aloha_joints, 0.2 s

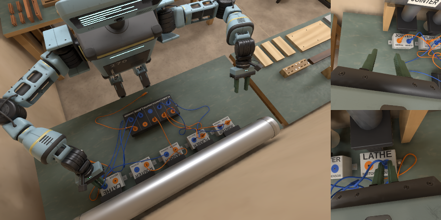R joints 121 60 -113 96 -111 44 -139, 622 -364 78, 55 7 -83, 12 -99 -1, 11. L joints 145 87 -116 111 83 -56 17, 525 463 200, 61 -11 -79, -18 -98 0, 44. Torso joints 422. Base. Camera 725 -94 935, -34 19 -92, 45 89 2
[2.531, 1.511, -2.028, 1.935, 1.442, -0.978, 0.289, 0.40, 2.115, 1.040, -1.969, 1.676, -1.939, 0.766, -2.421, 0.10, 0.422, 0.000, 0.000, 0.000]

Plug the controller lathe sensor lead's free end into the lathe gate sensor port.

[2.530, 1.508, -2.028, 1.933, 1.442, -0.977, 0.290, 0.40, 2.105, 1.035, -1.972, 1.670, -1.950, 0.758, -2.414, 0.00, 0.421, 0.000, 0.000, 0.000]
